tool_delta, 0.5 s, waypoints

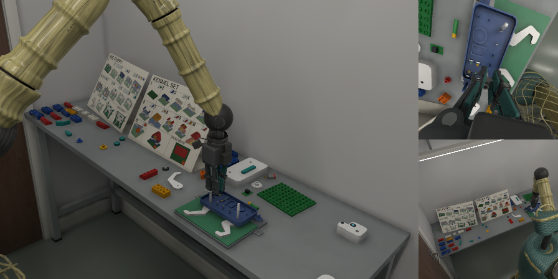R 42 681 1101, 0 100 -1, -71 0 -70, 14. Base. Camera 781, 1 43 90, 100 -3 0

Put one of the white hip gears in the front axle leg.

R500500513500500500494 B500500500
